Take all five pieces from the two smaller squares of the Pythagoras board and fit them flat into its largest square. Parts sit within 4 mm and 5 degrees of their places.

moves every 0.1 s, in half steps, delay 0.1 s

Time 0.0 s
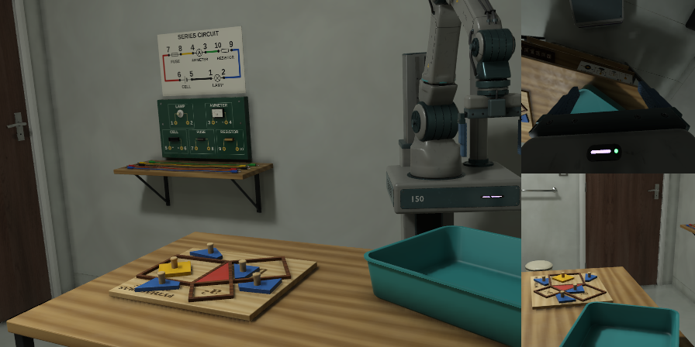C510 R625552570500600499599500487110e627452648

hold
B504500496
B515500484
B530499468
R496502495 B545498452
B555497442
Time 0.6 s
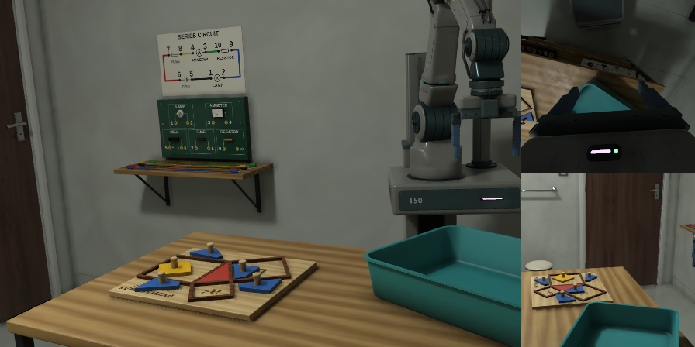C510 R620552565500600499599500483110e625452642

B561497438
B561496437
B558497440
B551497447
B541498460
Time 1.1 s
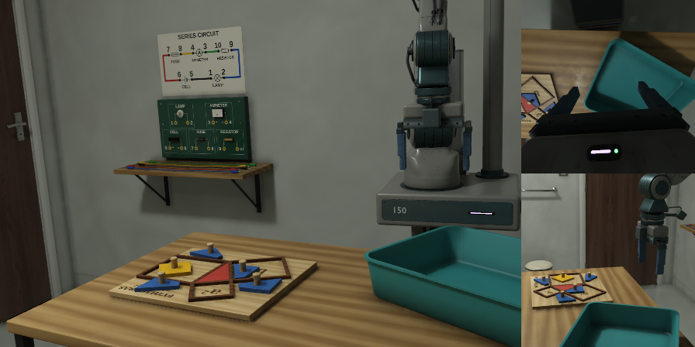C510 R581552538500600500592500460110e607452615

B527499474
B511500491
R505498503
hold
hold
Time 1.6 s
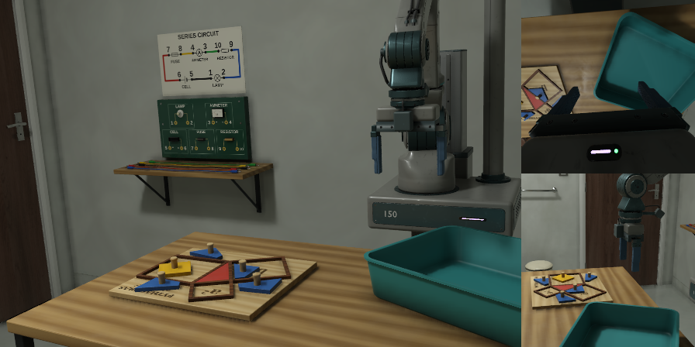C510 R570552532500600500589500454110e598452605

hold
hold
hold
R485500503501492502500 B500500500
R470500507503482503500
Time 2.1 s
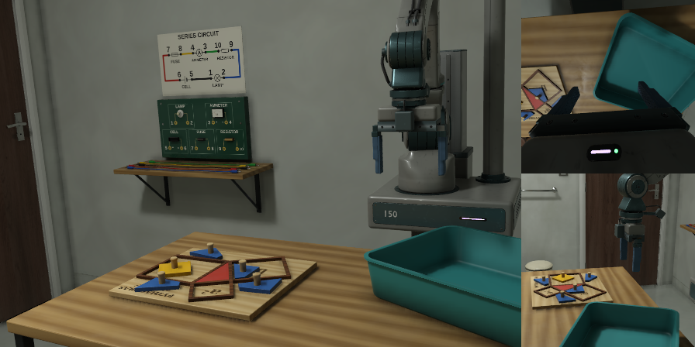C510 R570552532500600499589500455110e599452605

R456502512505472505500
R449502515506466508500
R449504517506462508500
R449504517506462508500
R451506515506462508500
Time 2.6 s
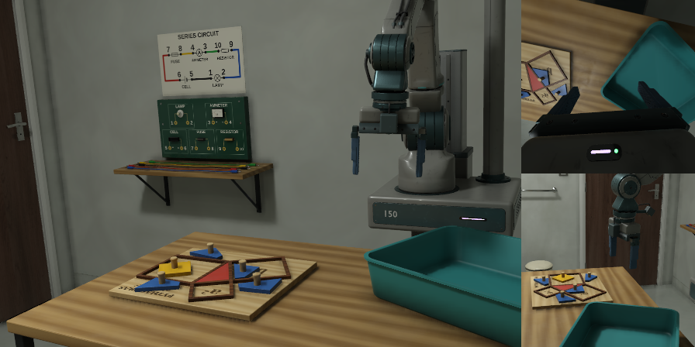C510 R559553535494600504598507482110e596453603

R454506514508464508500
R456508514508464508500
R456508514506462508500
R458508513506462508500
R458508513506462508460
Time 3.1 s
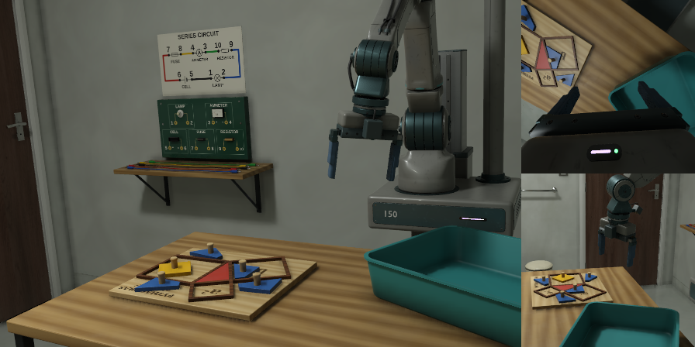C510 R548554539486599506598513513110e593453602

R458508511506464508460
R460508511506464508460
R462510512506462508462
R462512512506462508500
R460512511506464510500
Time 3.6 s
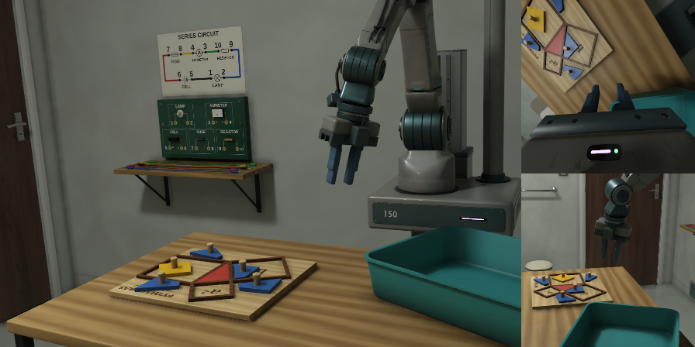C510 R536557542476597506585518549032e591454602

R460512511508464510500
R463512510508462508500
R463512510506462508500
R463512510506462508500
R463512510506464508500
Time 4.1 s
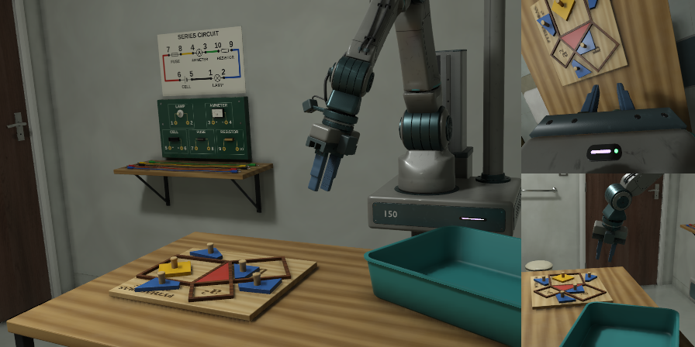C510 R526560545467594502563520575032e588454602

R463514508506462508500
R463514508506462508500
R465514508506464508500
R465516508506464508500
R463518508506462508500
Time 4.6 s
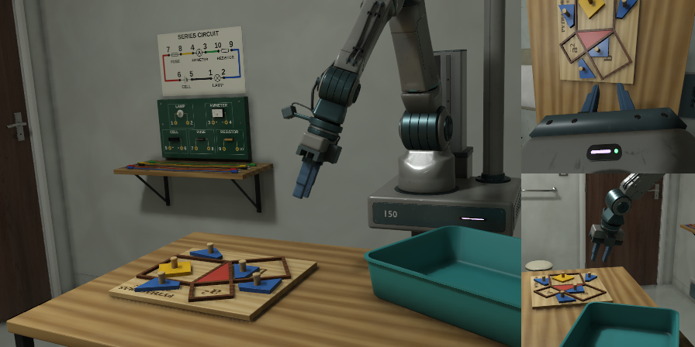C510 R516564547461592496533518593032e585455602

R463518508506462508500
R464518506506462508500
R464520506506464508500
R464522506506464508500
R464524506506462508500
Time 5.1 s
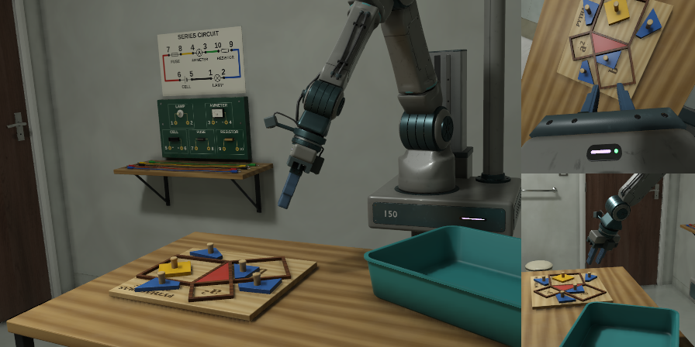C510 R507569549457590488499512599032e579457601

R462526503506462508500
R463528501506462508500
R463532499506464508500
R463534499506464508500
R464538496506464508500
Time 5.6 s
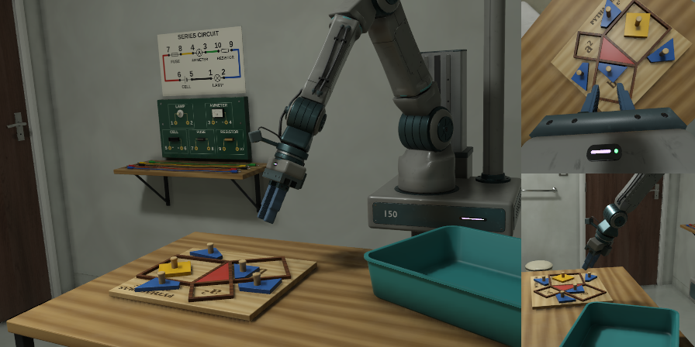C510 R498576549457588480468506595032e569461601

R466540494504466507500
R477534494503478505500
R485524494
R495512495
R499504498
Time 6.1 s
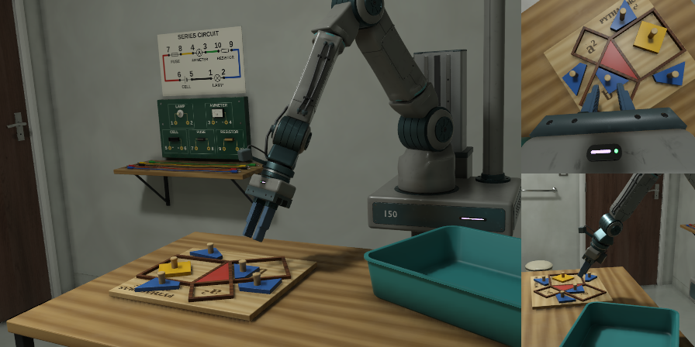C510 R490585548458587474447500585032e559466600

hold
hold
R491514496
R482530490
R473548485
R471552483
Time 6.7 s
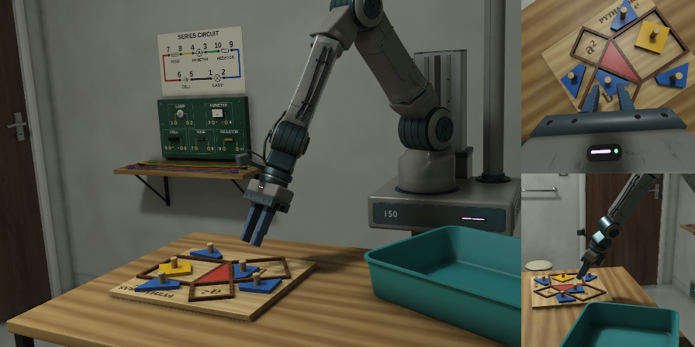C510 R489587547458587474447500585032e557469597

R477542486
R486528490
R493514496
hold
hold
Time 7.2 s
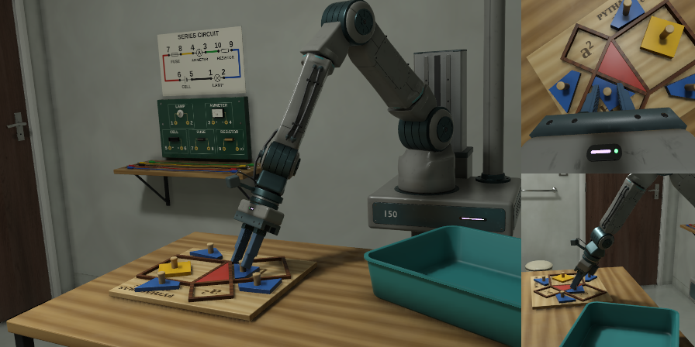C510 R483598544458587474447500585032e552477590

R500498500500500500468
hold
hold
hold
hold
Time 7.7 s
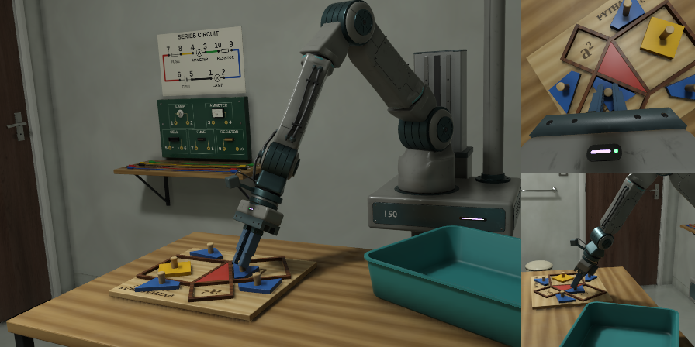C510 R483598544458587474447500585014e552477590

hold
R500488500
R498474501
R487466509
R471468520
R447478535
R429488547
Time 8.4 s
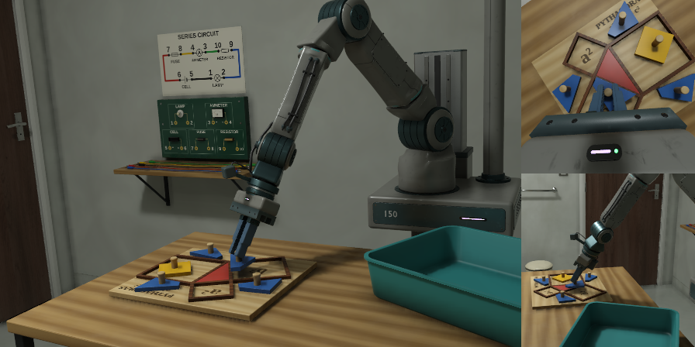C510 R480592545458587474447500585014e550474597

R427502548498500500500
R438512543
R459518527
R478518513
R493514504
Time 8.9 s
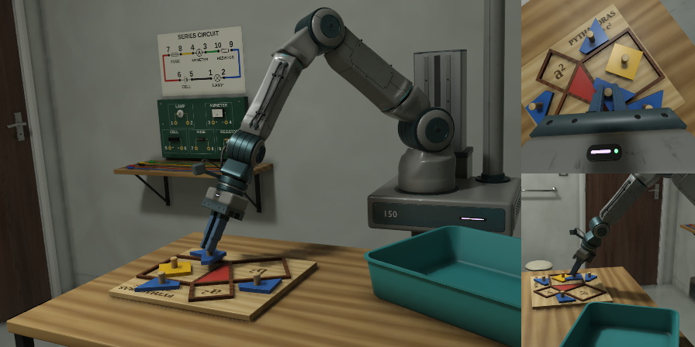C510 R465592556458587474448500585014e537480612

hold
hold
hold
R502506499
R502510499
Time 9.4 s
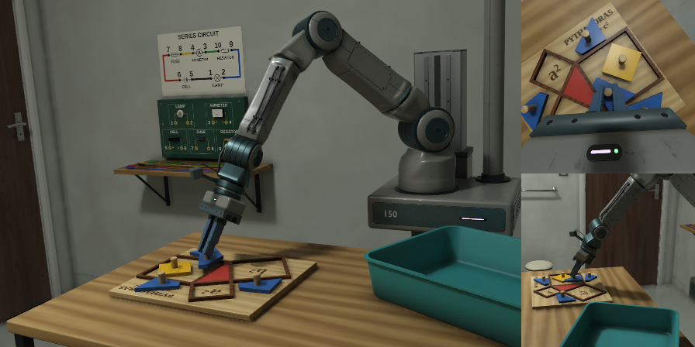C510 R463594557458587474448500585014e536481612

R502516500
R500516500
R504512501
R505504503
hold
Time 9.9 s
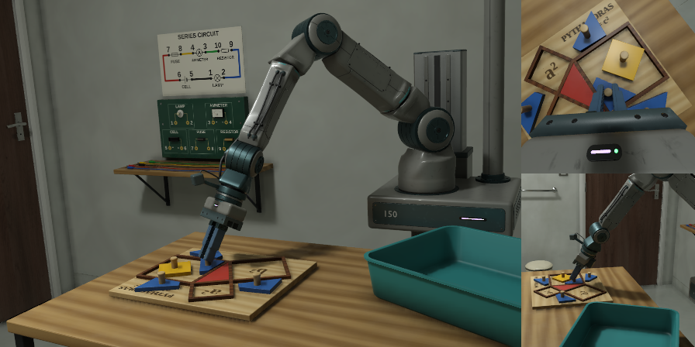C510 R464598557458587474448500585014e536482610

hold
hold
R502502500500498500518
hold
hold
hold
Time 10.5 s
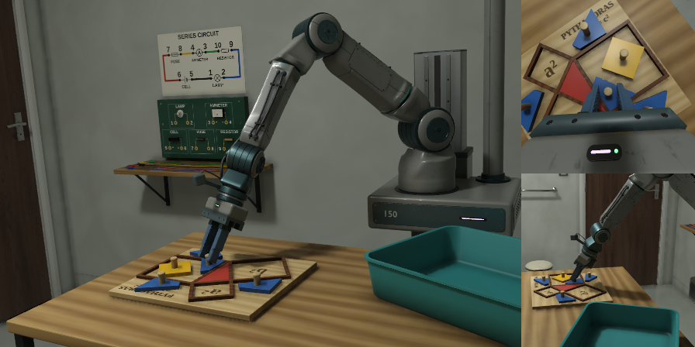C510 R465598557458587473447500585032e536482610

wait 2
R500480498
R498462500
R487454501500504502500e510482517
R473462502500506502500e506492510
R452476501499508504500
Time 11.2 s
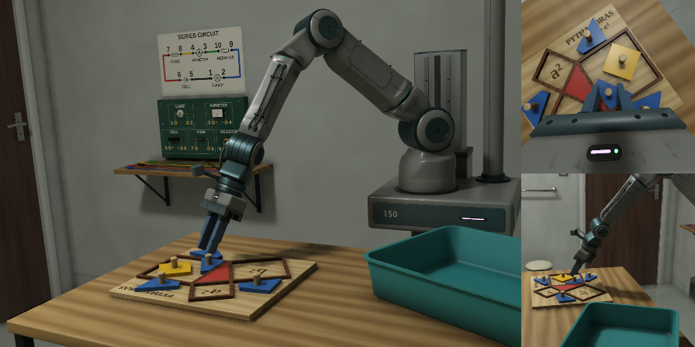C510 R464592558457586474448500585032e538479613

R439490506497510503500
R443500505497508503500
R460502503
R482500500500502502500
R494500501
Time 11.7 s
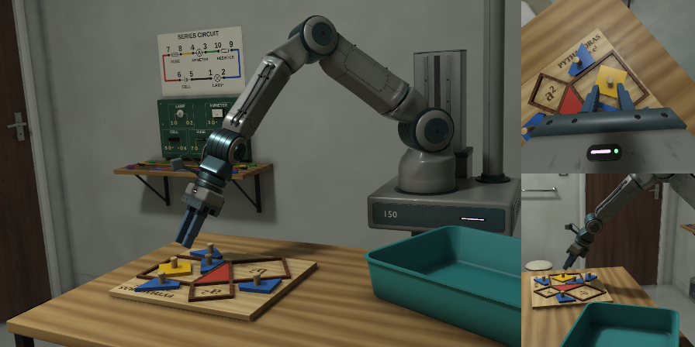C510 R452589558454585475453500588032e534484614

hold
hold
R494510499
R487522495
R481534491
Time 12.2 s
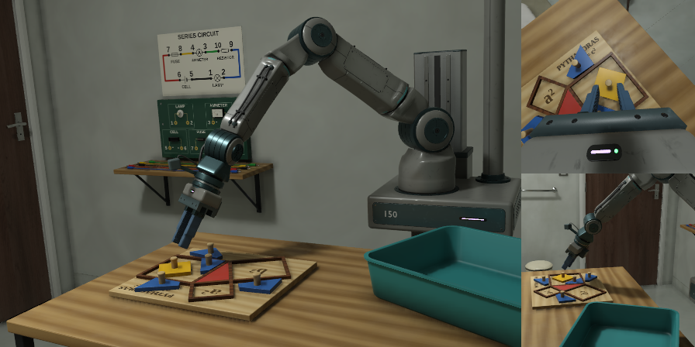C510 R450589558453585475454500589032e533485614

R480536491
R483530492
R489520493
R495510497
hold
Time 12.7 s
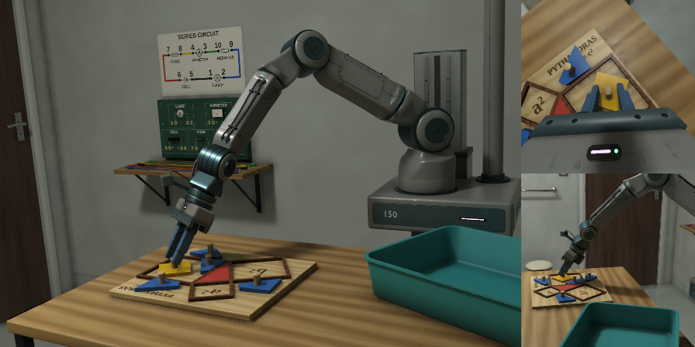C510 R446597556453585476454500589032e528492611

hold
R500498500500500500468
hold
hold
hold
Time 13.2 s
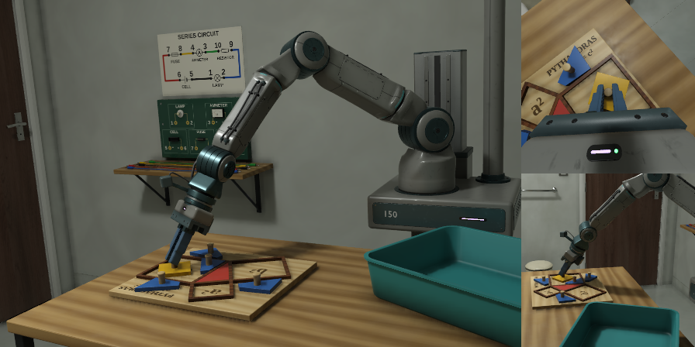C510 R446598556453585475454500589014e528492611

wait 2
R500490500
R502478500
R506466501500504500500
R510464502500508500500
R520480503500508500500
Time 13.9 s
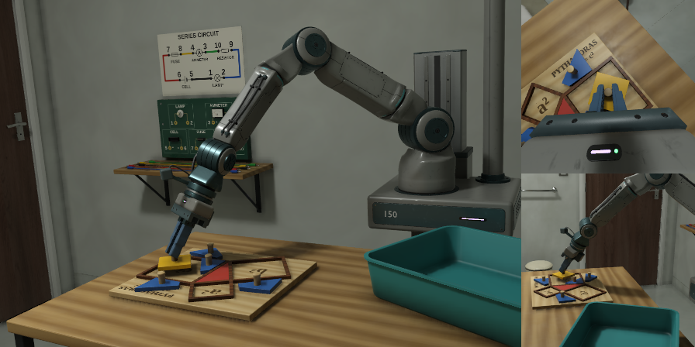C510 R446593556453585476455500589014e530490612

R526500502500508500500
R520514501500506500500
R510518500
R502514500
hold
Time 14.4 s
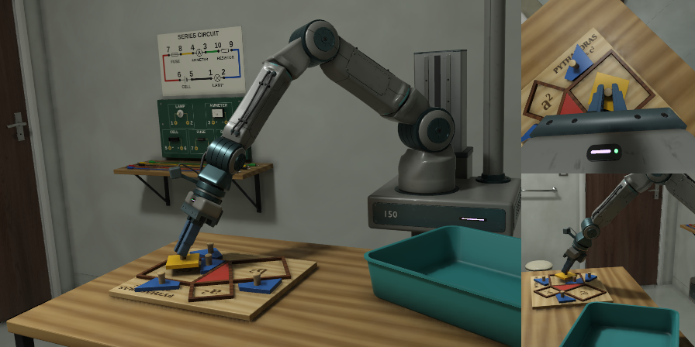C510 R450594557451585479460500592014e534486607

R500500498
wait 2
R500502500
R502506499
R502514499
R500518500
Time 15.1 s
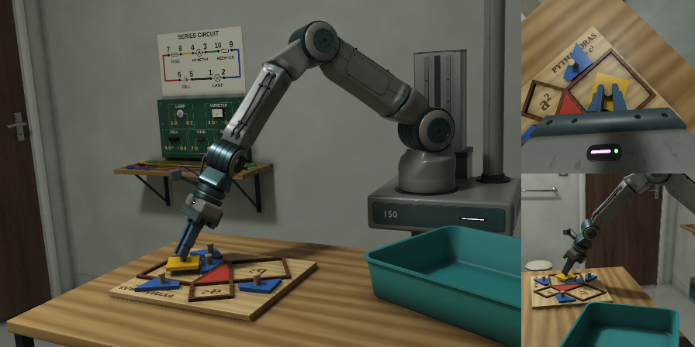C510 R451595556451585478460500592014e534487607

R500514502
R500508502
hold
hold
hold
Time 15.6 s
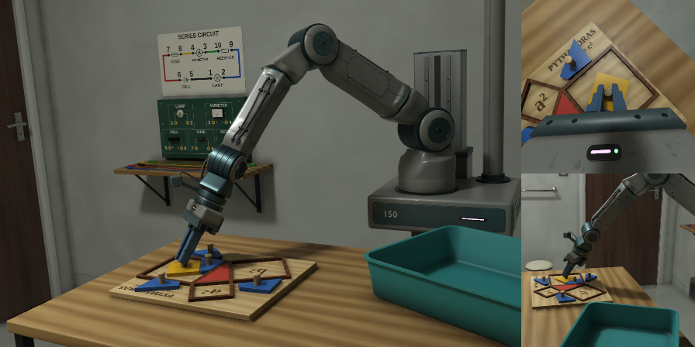C510 R451598556451585478460500591014e533488605

R500500500500500500518
hold
hold
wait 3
R500484500
R500466500
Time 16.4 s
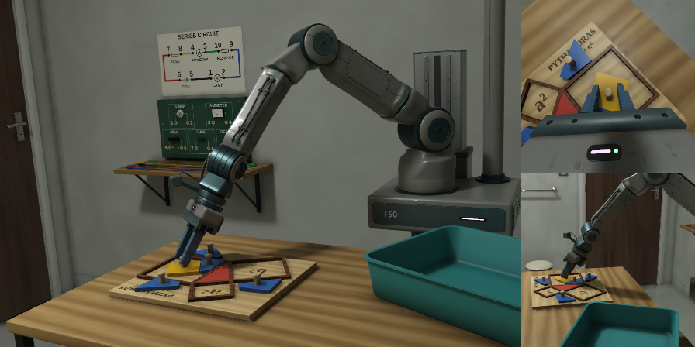C510 R451598556451585478460500591032e533488605

R504456507500506500500
R514460518500512500500
R529470534500520498500
R541482553500528498500
R547492561502534499500
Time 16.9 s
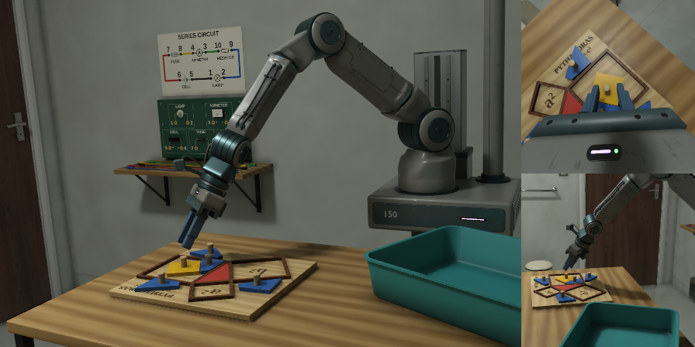C510 R453589559450585481465500594032e539481606

R550500559503534497500
R548504559501532496500
R542504557500530498500
R533502541500522498500
R523502524502512499500
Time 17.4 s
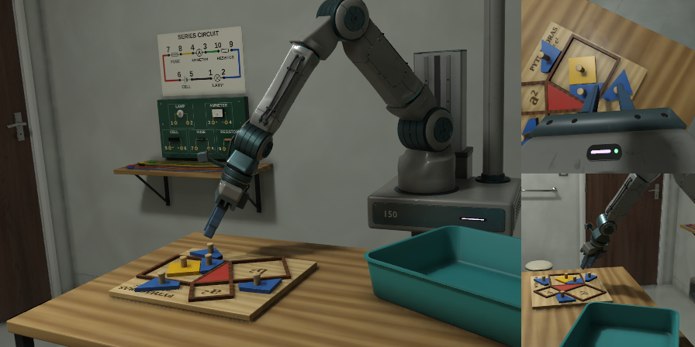C510 R465588575449586497495501600032e551473598

R511502515
hold
R500500500500500500500
hold
R500500500
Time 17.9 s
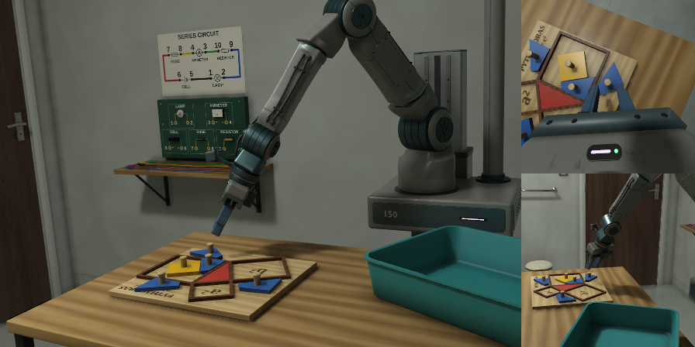C510 R469589579449586500501500600032e554472597

hold
hold
R500500498
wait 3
R494512501
R485524501
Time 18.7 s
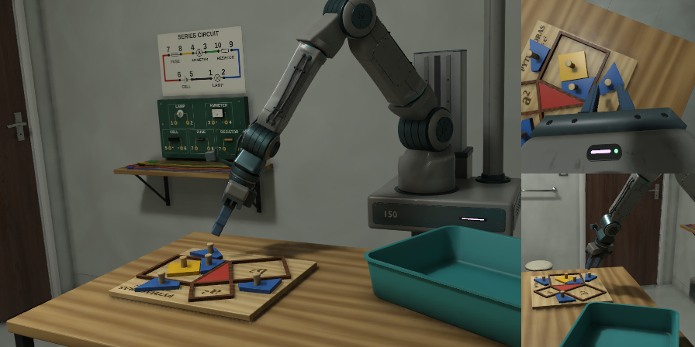C510 R469589579449586500501500600032e554472596

R480534499
R479536501
R484530500
R487520501
R494508501
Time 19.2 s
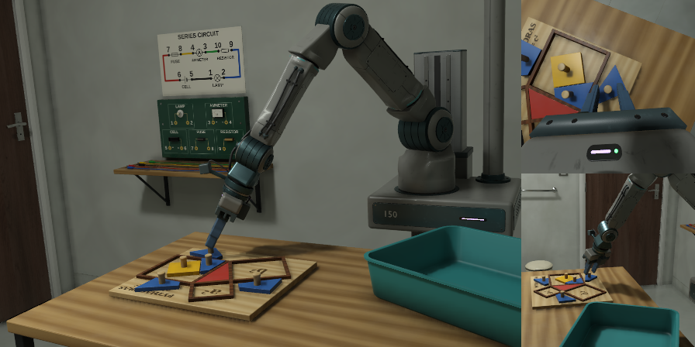C510 R465596579449586500501500600032e548478593

R498502501
R500500500
R500500500500500500468
hold
hold
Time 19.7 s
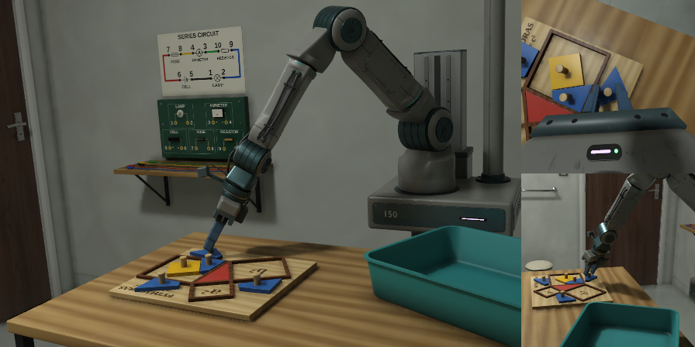C510 R463597579449586500501500600015e547479593

hold
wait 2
R500486498
R499474498500496500500
R493468494500482500500
R486472490500470500500
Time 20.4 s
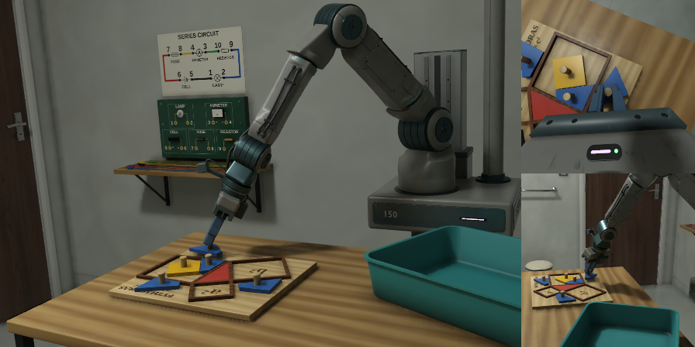C510 R463594578449586499498500600014e548477595

R479480485498464500500
R476488482498462500500
R474494481498460500500
R476498482500460500500
R476498482500462500500
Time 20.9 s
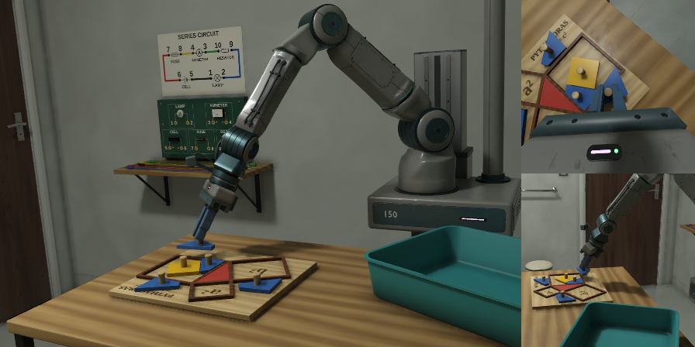C510 R457590574453586483466500594014e540477614

R476502480498462500500
R476506482498462500500
R475510484498464501500
R481516485498470501500
R488520489500480500500
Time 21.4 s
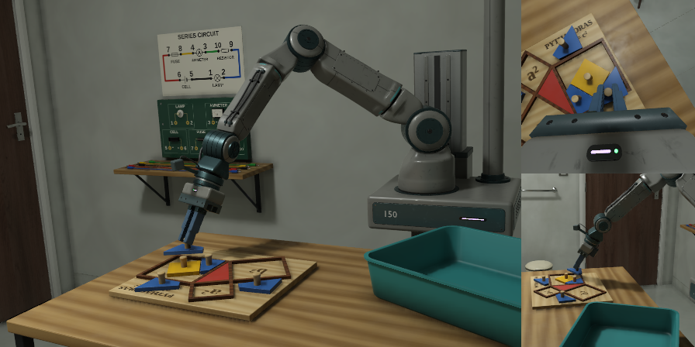C510 R451592570460586468437500578014e529488634

R493514494500490500500e483528521
hold
hold
hold
R502502500
R501504504e499504506
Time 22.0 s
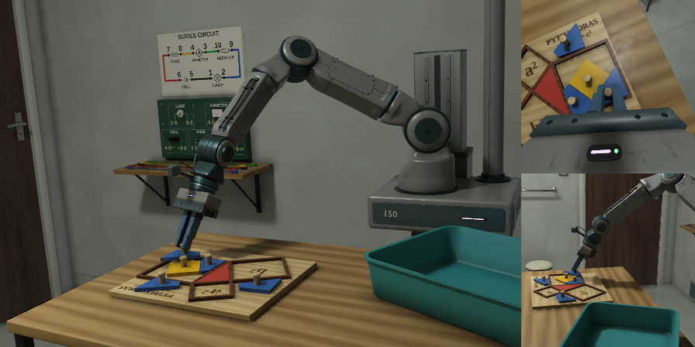C510 R450594569463586466432500574014e525494640

R501506504e496508509
R501508502e496510509
R500512500e495512505
R500516500e493514504
R500514502e492512506
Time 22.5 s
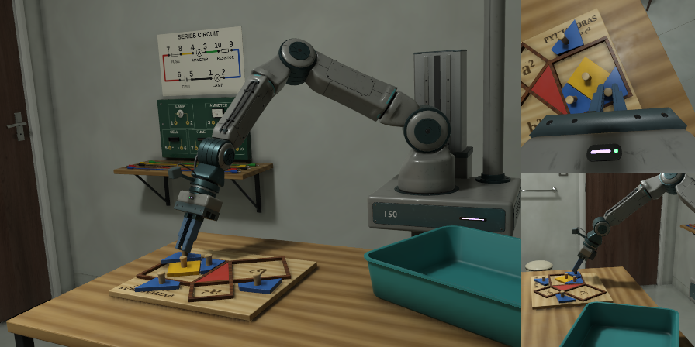C510 R450596570463586466432500574014e524496641

R500508502e494510509
Re497506505
hold
hold
R500502502500500500518
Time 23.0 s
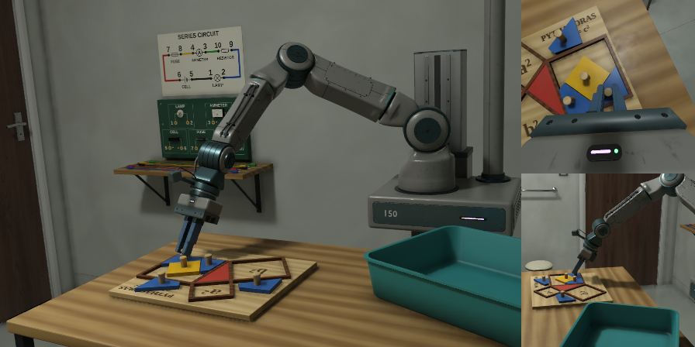C510 R450598570462586466433500574014e523498642

hold
hold
hold
hold
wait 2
R500480500
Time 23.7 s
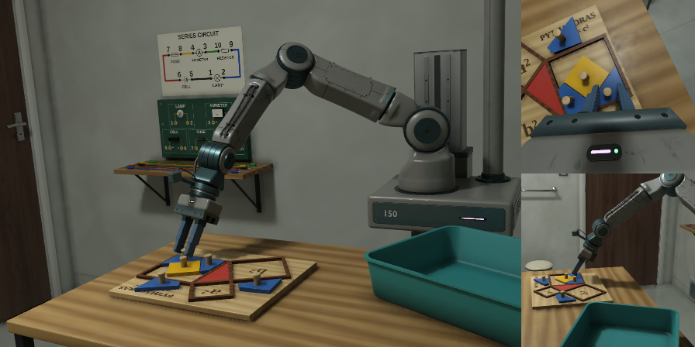C510 R450598570462586466433500574032e523498642

R503462497
R513452489500502500500
R526458475
R548470454
R569484436500502500500
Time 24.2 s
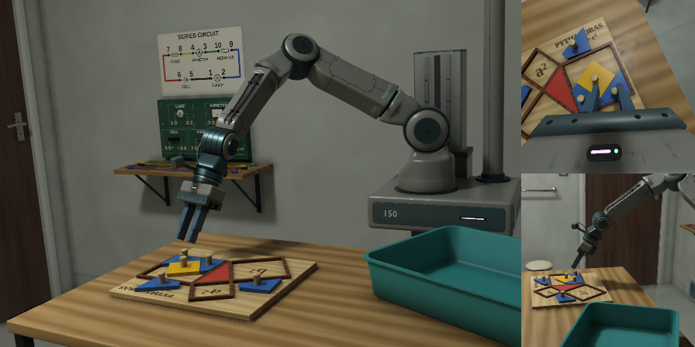C510 R453589567462586466433500574032e526492642

R582496425
R584500421500504500500
R582504423
R582502423500504500500e546466408
R582504423e550472411
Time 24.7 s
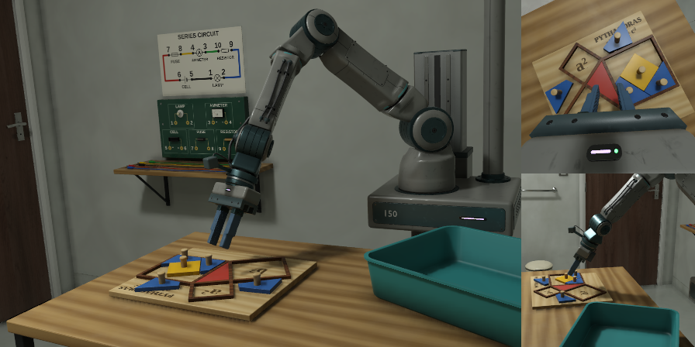C510 R474588547461586466435500576032e536480621

R582502425500502500500e551478414
R574502431500502500500e547484425
R563502443e539490441
R545502459500502500500e526496461
R529502474e516500477
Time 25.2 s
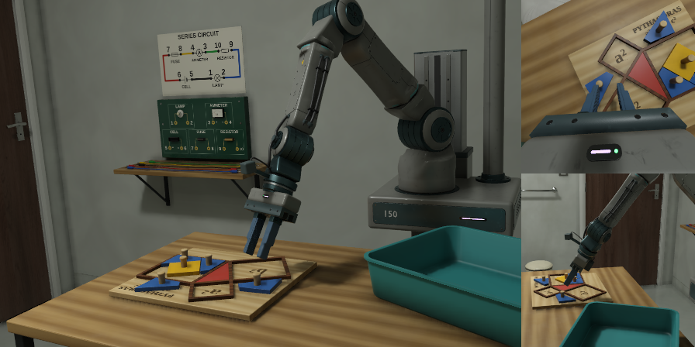C510 R493588529460586467436500577032e548474601

Re507500489
R503500497
hold
hold
R495512495
R488524491
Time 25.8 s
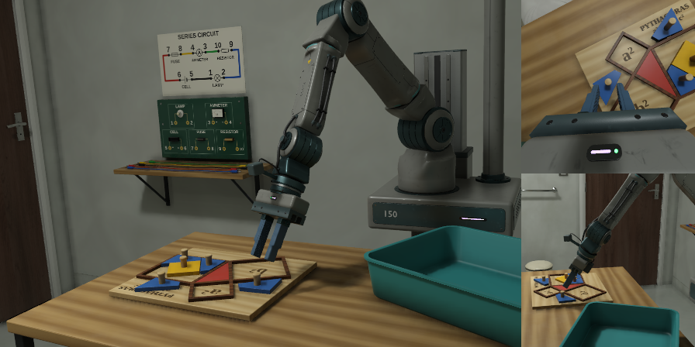C510 R495589526460586467437500577032e550474598

R483534486
R481536485
R486530489
R490520491
R495508497
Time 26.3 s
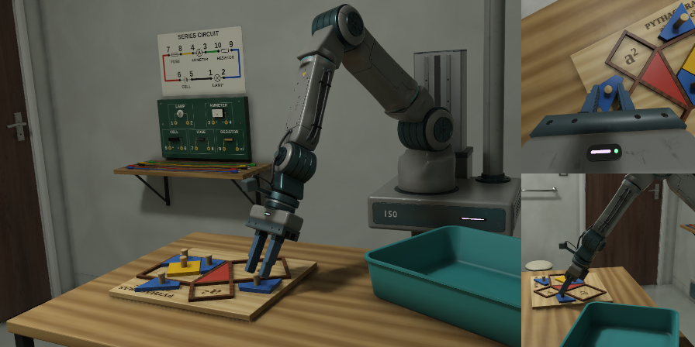C510 R492596523460586467437500577032e546480592

hold
hold
R500500500500500500468
hold
hold
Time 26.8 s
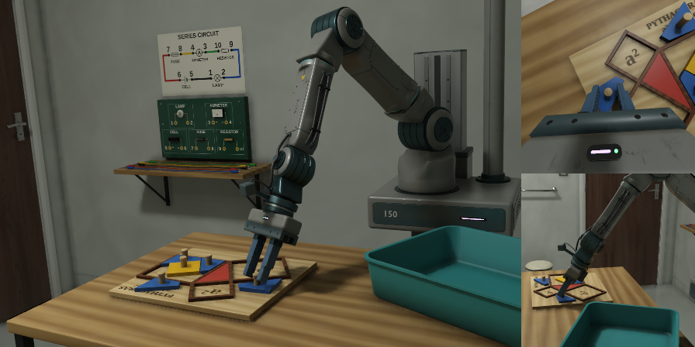C510 R491597523460586467437500577032e546481591

hold
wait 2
R500488500
R498472501
R486456507500502500500
R472448514
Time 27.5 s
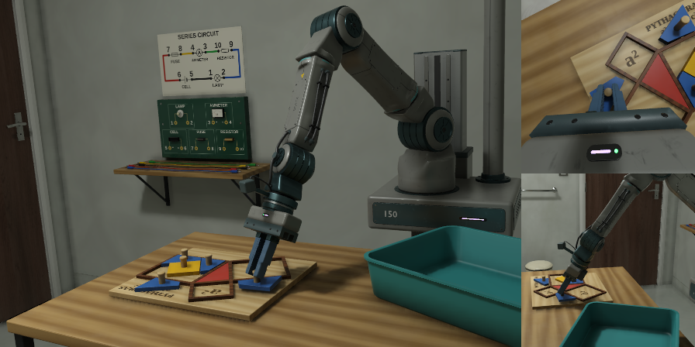C510 R491595523460586467437500577014e546480593

R446454526500504500500
R423470539500506500500
R407486546500506500500
R402496549500506502500
R402502549500506502500
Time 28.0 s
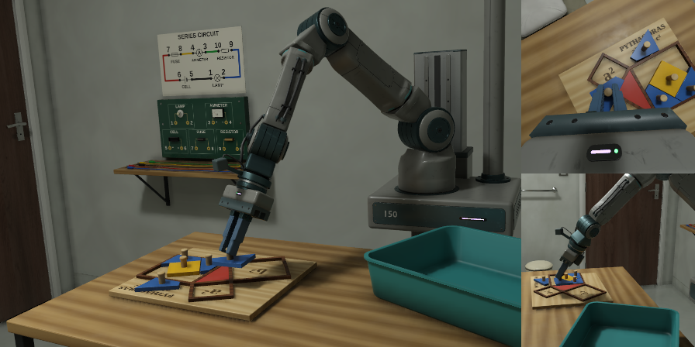C510 R476586531459586469440500580014e538481607

R407510546498506500500
R421524539498506500500
R440536529500504502500
R468536515
R486528507500502500500
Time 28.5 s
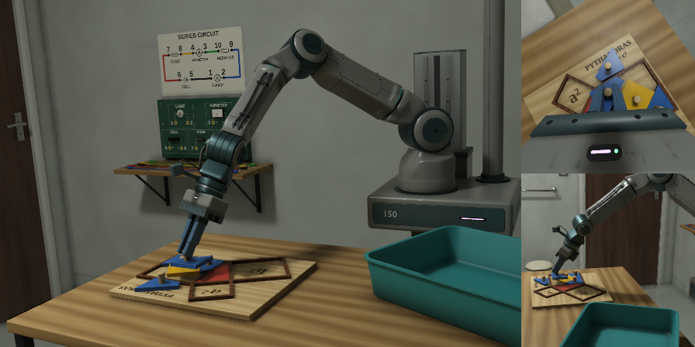C510 R454590542457586471444500583014e527492615

R497516503500502500500
hold
hold
hold
R500502498
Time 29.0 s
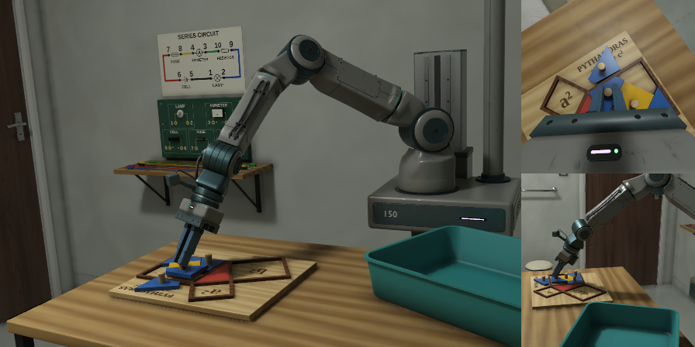C510 R452594543457585471445500583014e526495615

R498506500
R498514500
R500518500
R502514499
R500506498
